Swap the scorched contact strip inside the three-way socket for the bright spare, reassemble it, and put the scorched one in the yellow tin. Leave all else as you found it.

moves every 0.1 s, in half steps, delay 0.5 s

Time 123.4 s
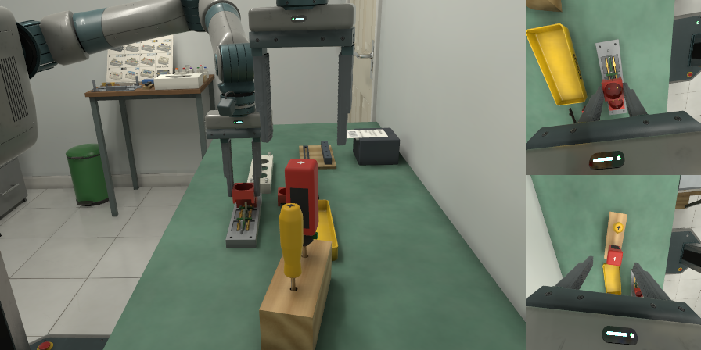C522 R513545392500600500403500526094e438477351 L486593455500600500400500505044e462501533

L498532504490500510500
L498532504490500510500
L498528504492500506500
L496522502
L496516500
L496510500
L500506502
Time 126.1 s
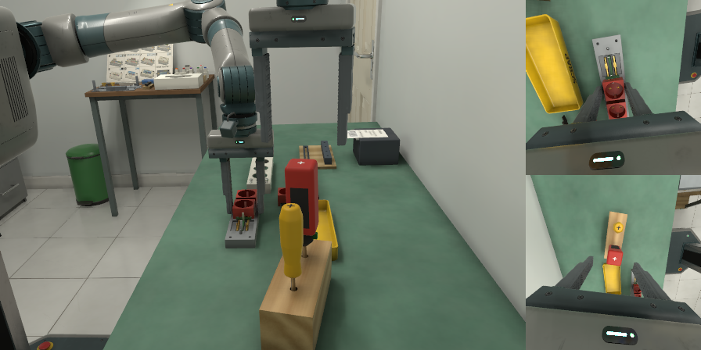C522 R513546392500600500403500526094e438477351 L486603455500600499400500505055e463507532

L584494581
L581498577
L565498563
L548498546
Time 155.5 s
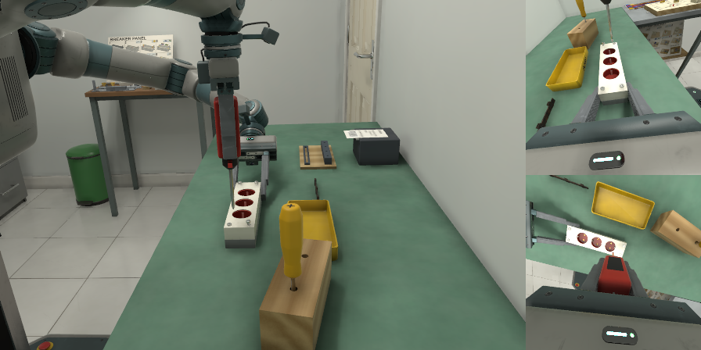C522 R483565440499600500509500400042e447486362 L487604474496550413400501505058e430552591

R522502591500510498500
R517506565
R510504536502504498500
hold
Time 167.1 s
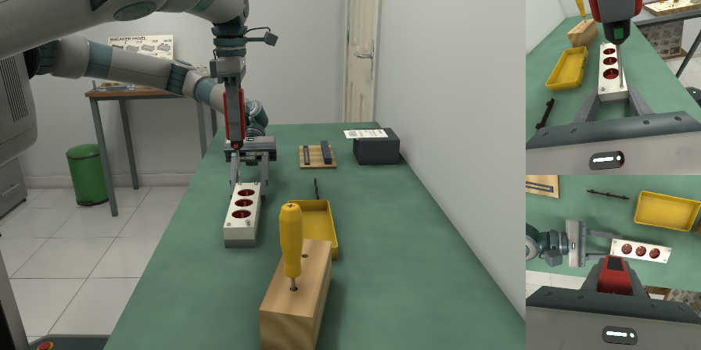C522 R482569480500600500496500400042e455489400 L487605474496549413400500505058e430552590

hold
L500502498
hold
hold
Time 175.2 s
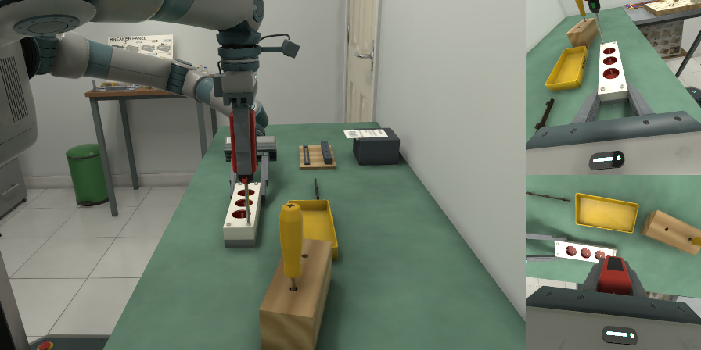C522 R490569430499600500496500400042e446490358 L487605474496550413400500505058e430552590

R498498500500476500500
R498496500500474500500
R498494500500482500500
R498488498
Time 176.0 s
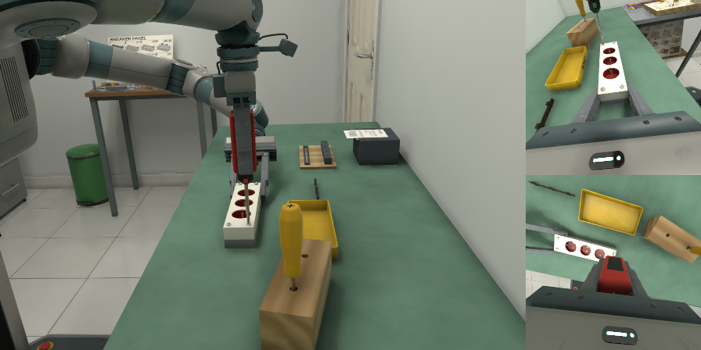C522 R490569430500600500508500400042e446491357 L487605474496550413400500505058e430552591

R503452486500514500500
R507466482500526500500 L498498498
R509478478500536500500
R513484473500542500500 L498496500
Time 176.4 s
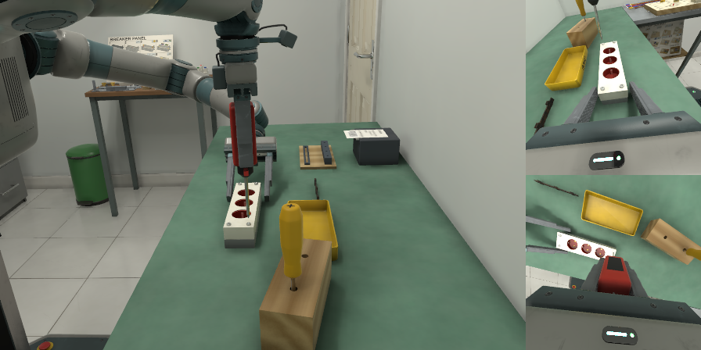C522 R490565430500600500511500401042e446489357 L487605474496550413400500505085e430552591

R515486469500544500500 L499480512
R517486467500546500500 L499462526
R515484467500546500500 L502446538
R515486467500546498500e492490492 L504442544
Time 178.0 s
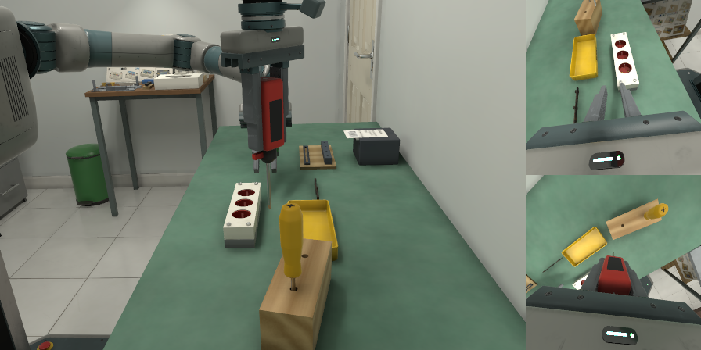C522 R501553412500600500427500432042e440480352 L498592485497572431400500505022e436533590

R517504467500546500500e502506500 L560496507548500496500
R517504469500546498500e502506500 L558496508548500496500
R517506467500546498500e504508500 L556494506544500496500
R515506467500546500500e504508502 L550494506540500496500
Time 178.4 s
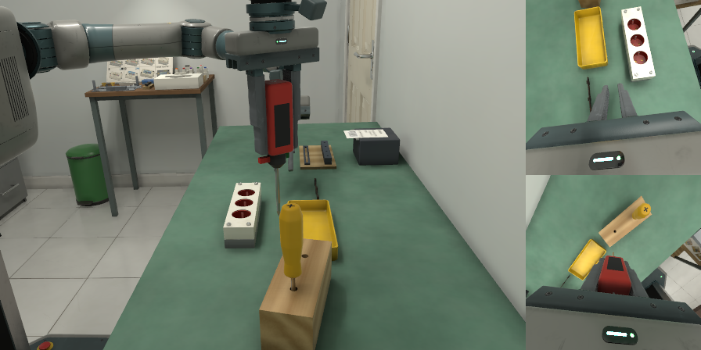C522 R504553405500600500409500458042e439480350 L511593486498590456400500504022e450520573

R517506469500546500500e506508504 L540494504532500497500
R515506469500546500500e506508504 L526496505524500497500
R515506471500544498500e506506504 L514496503516500497500
R511506476500540498500 L506498504
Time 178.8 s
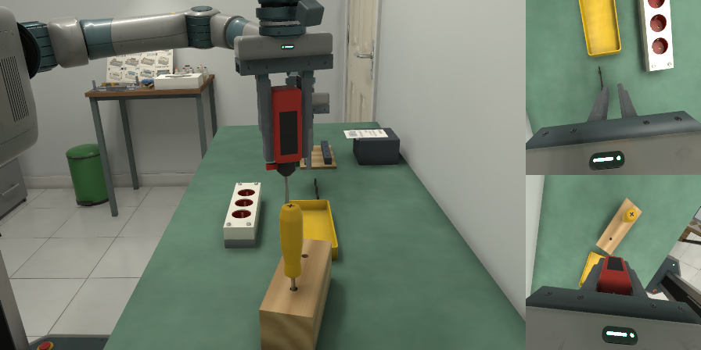C522 R507555400500600500402500482042e438480349 L520593488499598479400500505022e456514560

R509510482500530498500
R505516488500520500500 L498498502
R502514494
R500506498
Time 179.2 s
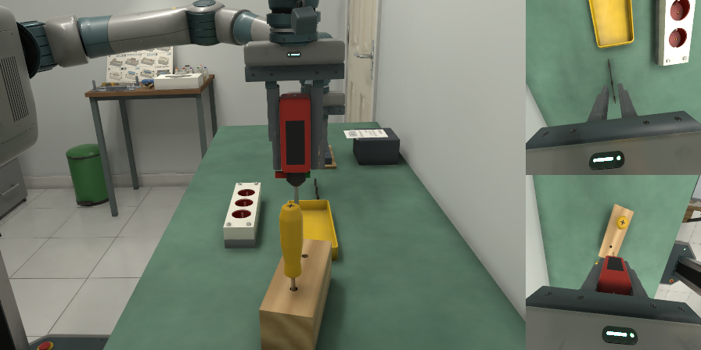C522 R511557395500600500400500510042e438481349 L527592489500600497400500505022e461510544

hold
hold
hold
hold
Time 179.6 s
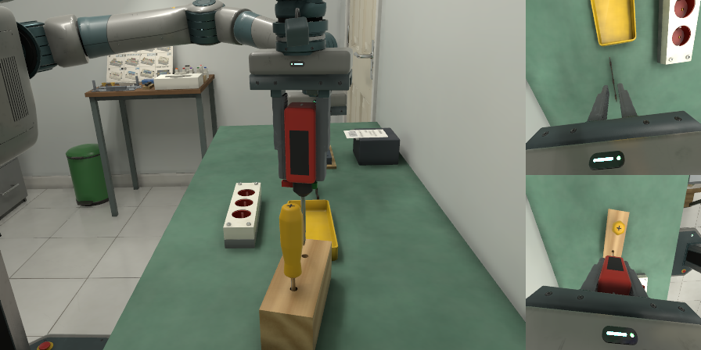C522 R513560391500600500404500527042e439482348 L528592489500600500400500505022e461510542

hold
R496494504
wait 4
R498508502500498500500 L496518500
R498520504 L496538500
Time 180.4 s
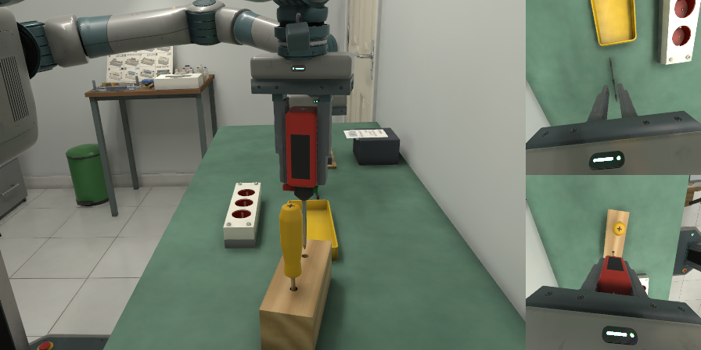C522 R513560391500600500404500527042e439482348 L528592489500600500400500505022e461510542

R498528504500498500500 L496554500
R498530502 L498558500
R496538502 L498550500
R496548500 L496540500
R496556500 L498522500
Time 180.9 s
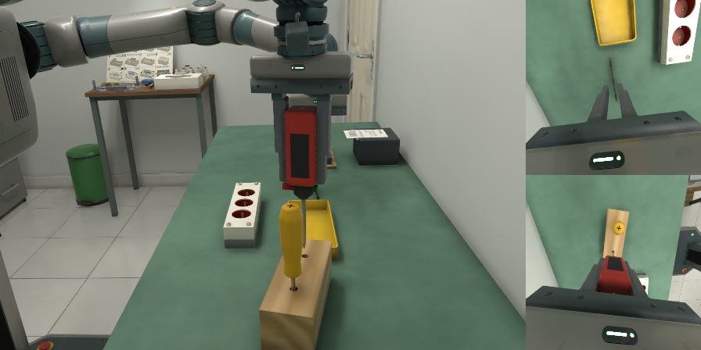C522 R513560392500600500404500527042e439482348 L528593489500600500400501505022e461510542

R498578500 L500512500500500500478
R498558500
R496534502
R494514502
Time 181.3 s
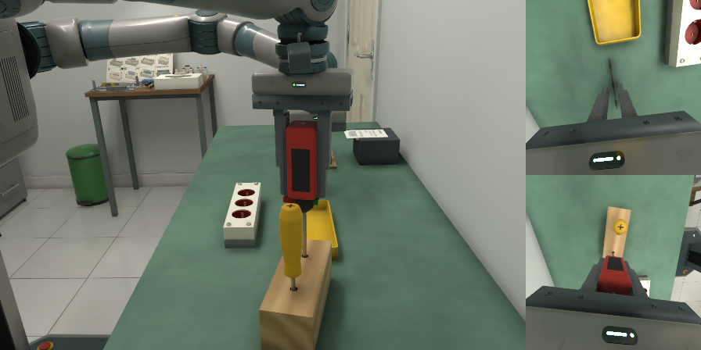C522 R513566392500600500403500526042e440485348 L528603488500600500400500505022e462516541

R496504502500500498540
R498500502500500500540
R498500500500500500540
R498500500
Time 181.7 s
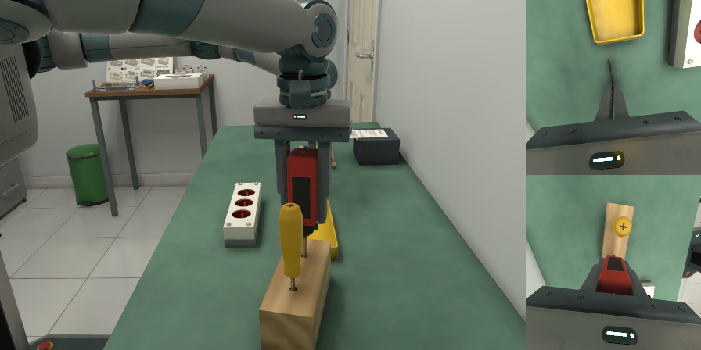C522 R513578392500600501404500526042e441492347 L528606488500600500400500505004e462518540

R498494500 L498496500
R498478502e502490510 L498484500
R498456502e501478512 L498466500
R496430502 L496444500
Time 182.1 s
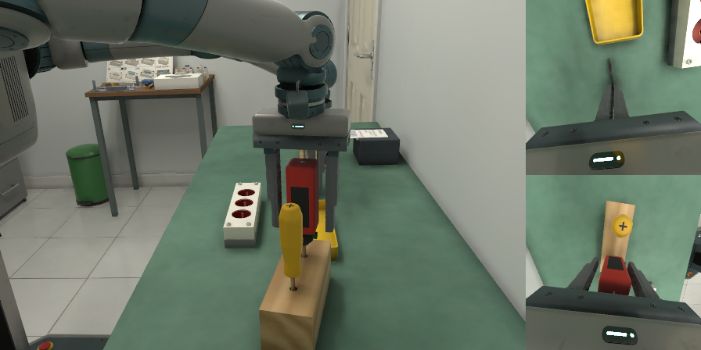C522 R513579392501600500404500526082e441492347 L528606488500600500400500505004e462518541

R496410502 L494428494e502460490
R496396502 L488434462500498496500
R496392500 L483452427500498492500
R498394502 L477474393500500490500
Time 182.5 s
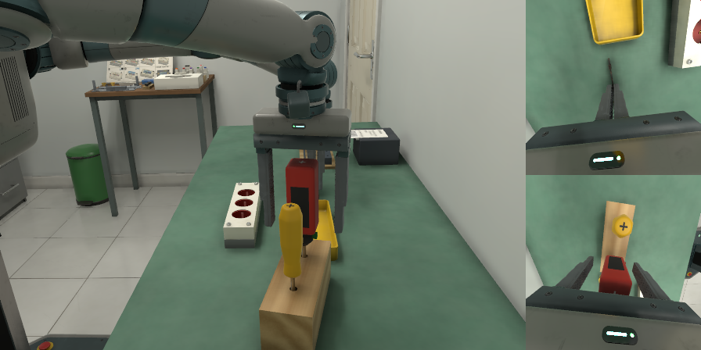C522 R513578392500600501403500526094e441491347 L528605488500600500400500505004e462518541

R498400500 L475486375499500488500
R498418502 L472494367499500486500e508492416
R498436502 L472496367499500486500e504492412
R496462502 L470496371497500486500e504494410
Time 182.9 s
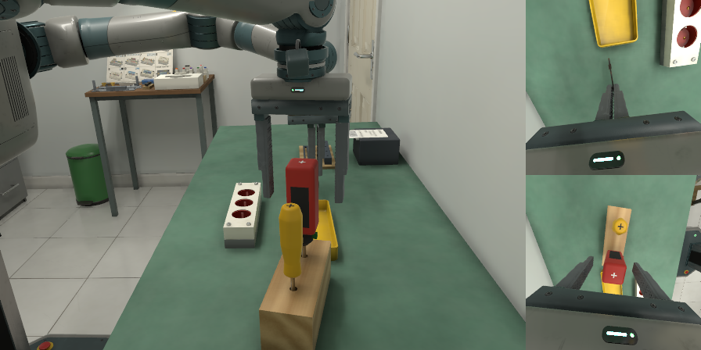C522 R513565392501600500403501526094e439484348 L527595487501600500400501504004e462511541

R496480502 L473496383497500488500e502500412
L478496405498500490500
R498498502 L483498431500500492500
L490498460
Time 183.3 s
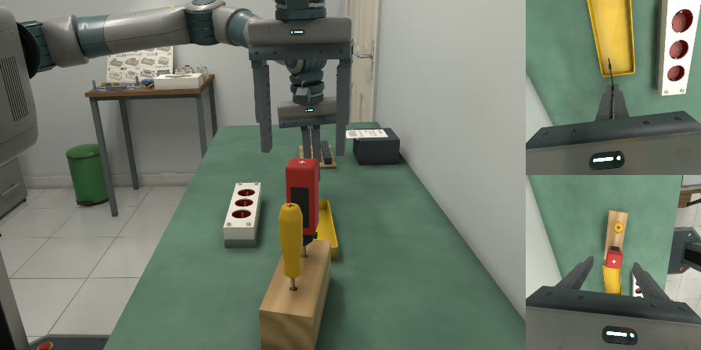C522 R513546392501600501403500526094e437476350 L523592463509600500400509504004e463508526

L493498480498500496500
L496498494498500498500
hold
hold
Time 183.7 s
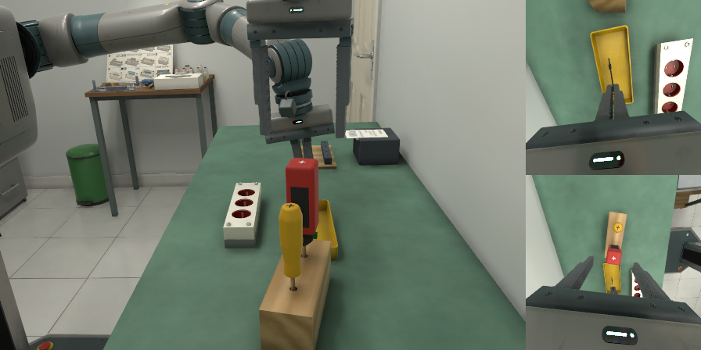C522 R513543392501600501403500526094e437475351 L520592445515599500401515504004e464507516

hold
L498518500
L500540498
L500556498
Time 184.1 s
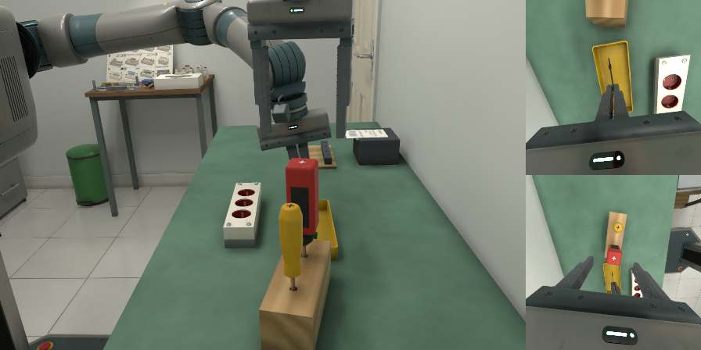C522 R513543392500600501403500526094e437475351 L519592440517598499402517504004e463507512

L500556498
L498546498
L496532500
L496518502
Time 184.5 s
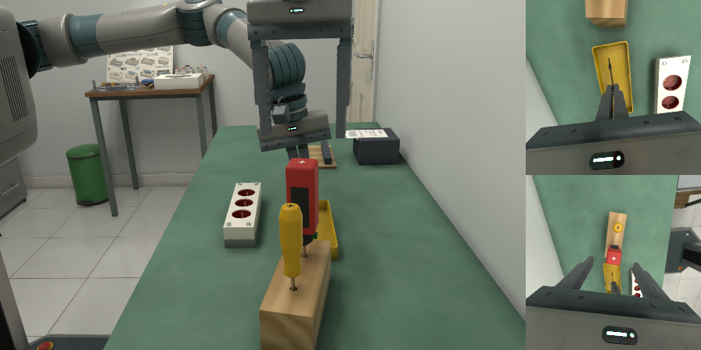C522 R513543392500600501403500526094e437475351 L519594439517598499402517504004e463507512

L496508502500500500518e500506490
L498500502
hold
hold
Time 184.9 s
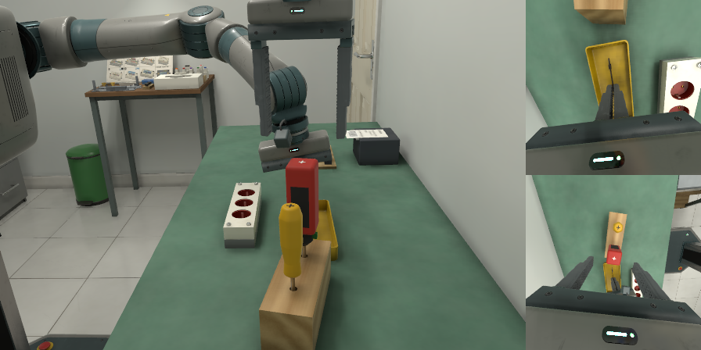C522 R513543392500600501403500526094e437475351 L519604439517598499402517504004e464515510

L498494502
L498476502
L498454502
L498428502
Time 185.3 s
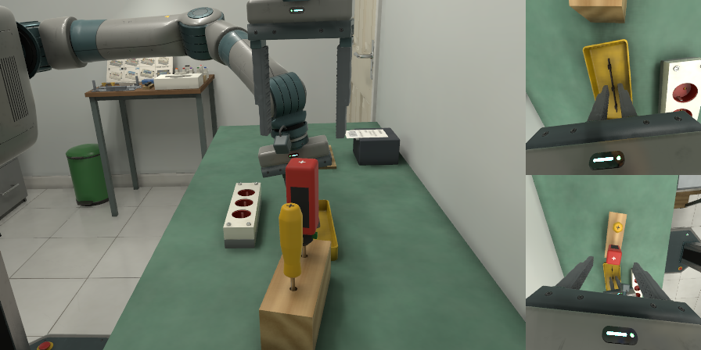C522 R513543392500600501403500526094e437475351 L519605439517599499402517504022e464515509

L496410502
L496400502e494446500
L496400502
L498412504
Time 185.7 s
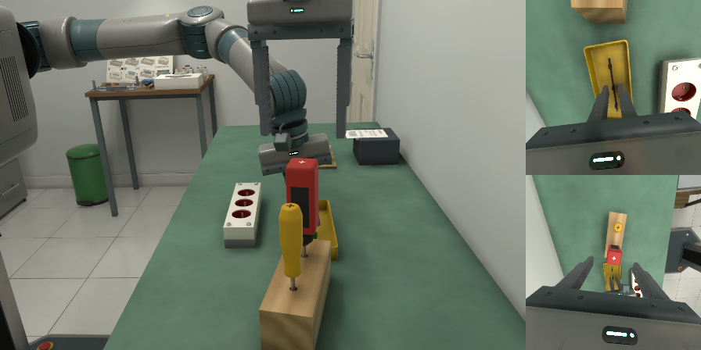C522 R513543392500600501403500526094e437475351 L519603439517599499402517504022e464514509

L498432502
L498458502
hold
hold
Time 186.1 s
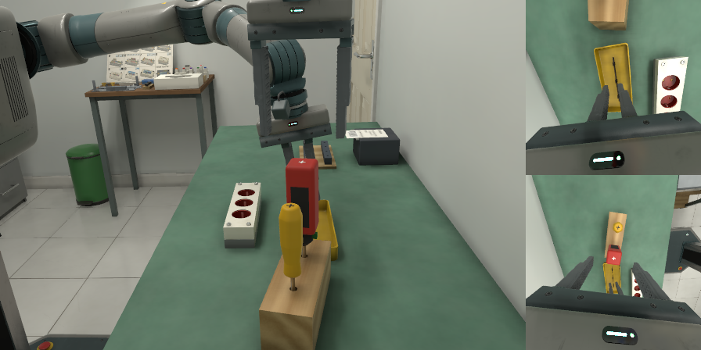C522 R513543392500600501403500526094e437476351 L519588439517598499402517504022e463506511

hold
hold
hold
hold
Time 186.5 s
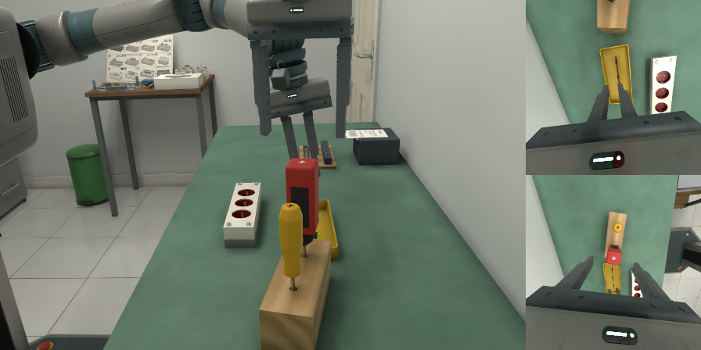C522 R513543392501600501403500526094e437476351 L519577439517599499402517504022e462499511

hold
hold
hold
hold
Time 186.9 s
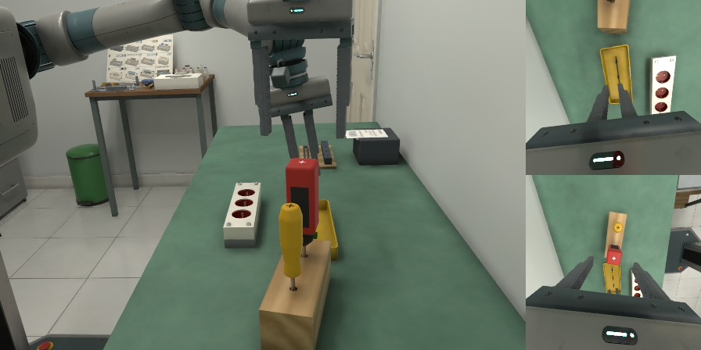C522 R513543392500600501403500526094e437476351 L519577439517599499402517504022e462499511

hold
hold
hold
hold
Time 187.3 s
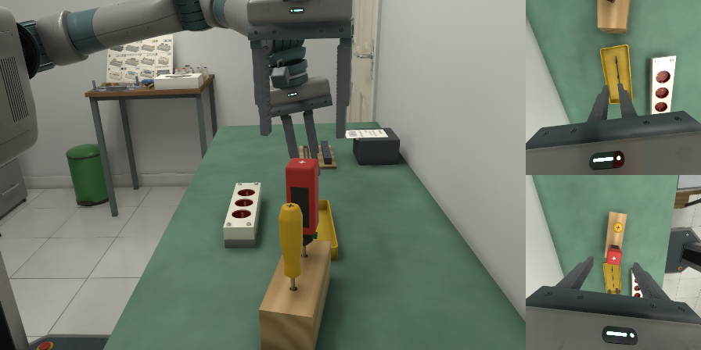C522 R513543392500600501403500526094e437476351 L519577439517599499402517504022e462499511

done
